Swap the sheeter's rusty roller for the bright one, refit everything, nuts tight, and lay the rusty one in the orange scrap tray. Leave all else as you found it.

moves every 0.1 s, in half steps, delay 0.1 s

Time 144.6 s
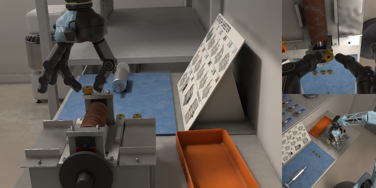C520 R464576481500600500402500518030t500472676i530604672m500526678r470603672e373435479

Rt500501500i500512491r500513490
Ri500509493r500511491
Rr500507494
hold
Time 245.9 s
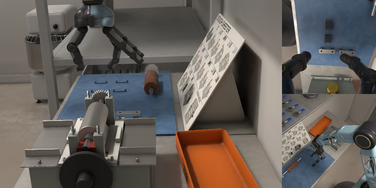C520 R464584546500600499600500497064t500447676i530625657m500534678r470625657e391423538

R499584562t500511500m500496500
R499576547t500512500
R498566530t500512500
R500552516t500512499
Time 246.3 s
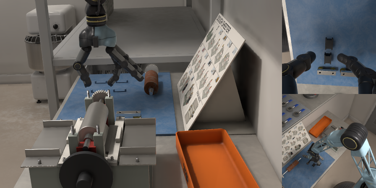C520 R464601558499600500600501498047t500459676i530625657m500529678r470625657e404432545

R498536507t500506498i500499501m500489497r500499501
R498520501t500501500i500500499m500499500r500500499
Rt500502500
R502502499t500505499i500499500m500496499r500500499
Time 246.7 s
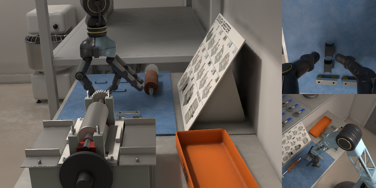C520 R464608559500600500600500498035t500466675i530623658m500524677r470623659e409437547

Rt500515496i500499501m500481493r500499501
R500500500t500501501i500504496m500503501r500504496
Rt500499501i500503497r500503497
Ri500505496r500505496
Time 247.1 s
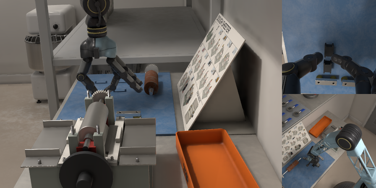C520 R464608559500600500600500498022t500473674i530619662m500518675r470620662e410437547

R500508500i500503497m500506501
R500520500i500503497
R500530500i500505496r500505496
R500534500i500503497
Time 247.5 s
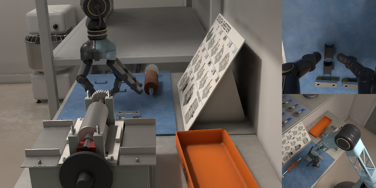C520 R464611559500600500600500498035t500470675i530618663m500528678r470622660e411438547

R500528500i500503497
R500516500i500505496r500501499
R499506498i500503497
Ri500503497
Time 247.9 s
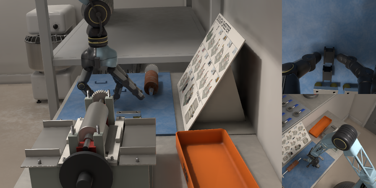C520 R464616559500600500600500498035t500470675i530618662m500528678r470625657e415442548

R500500500i500505496
Rt500501500i500507494m500499500e500500497
Rt500504500m500495500
hold
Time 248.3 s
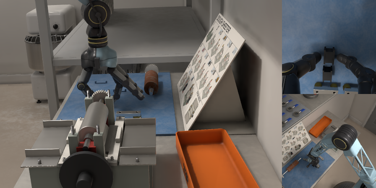C520 R464616559500600500600500498035t500470675i530621660m500528678r470625657e415442547

Rt500504500m500495500
Rt500504500m500495500
Rt500504500m500495500
Rt500504500m500495500
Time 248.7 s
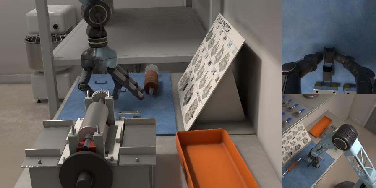C520 R464616559500600500600500498024t500475675i530624658m500522678r470625657e415442547

Rt500499500m500499500
Rt500503499i500499500m500494498r500498502
Rt500506498i500496503m500489496r500494505
Rt500509497i500492507m500486494r500493506
Ri500492506m500487495r500493506
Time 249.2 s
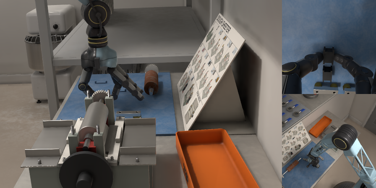C520 R464616559500600500600500498021t500476675i530618663m500520678r470622660e415442547

Rt500510497i500494504m500487495r500492506
Ri500495504r500492506
Ri500493505r500492506
R500498500i500492505r500492505
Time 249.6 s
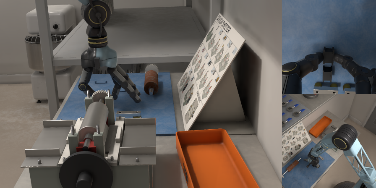C520 R464616559500600500600500498019t500476675i530611668m500519677r470613667e415442547

R500488500i500496502r500493504
R499476498500502500500r500497502
R499460496500510500500i500498501r500495503
R501446492498518501500i500495503r500495503
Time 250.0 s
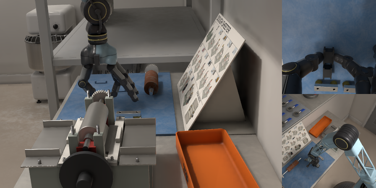C520 R464612559500600500600500497019t500476675i530605671m500519677r470606671e413440547

R501430479500528500500i500494503r500497501
R499418467500536500500r500499501
R499408447500544500500r500498501
R501404435500550500500i500497501
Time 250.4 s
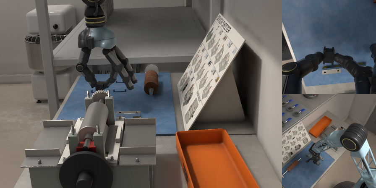C520 R464597554501600500597499475019t500476675i530599675m500519677r470603673e403432546

R504406425501552502500i500497501r500501499
R505408419500550503500i500496501r500500499
R505414414500550503500r500499500
R503422408498552501500
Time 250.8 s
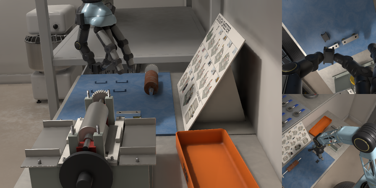C520 R465577538500600500581500441019t500476675i530595676m500519677r470601674e389422543

R505434398500552500500r500495502
R507446394500550500500
R511462386500550500500
R510476382500550503500e509508467
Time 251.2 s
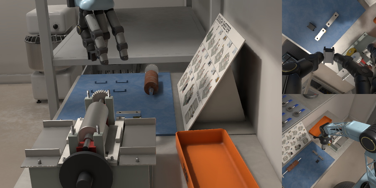C520 R466564517501600500553500415019t500476675i530594676m500519677r470596676e382418539

R510492379500550503500
R513502382500550500500
R511512396499546498500
R508522414497538500500
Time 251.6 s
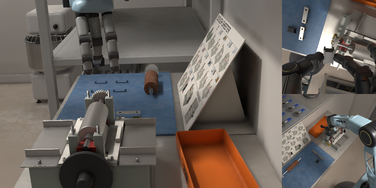C520 R469563492500600501519501402019t500476675i530594676m500519677r470596676e386421532

R504532438498530501500
R506536462500524500500
R502530483499514498500
R501520494499506498500
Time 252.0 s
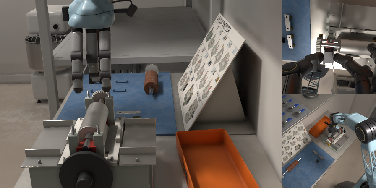C520 R470569480499600501497501400019t500476675i530594676m500519677r470596676e393426527

R500508500499502498500
R500502500
hold
hold
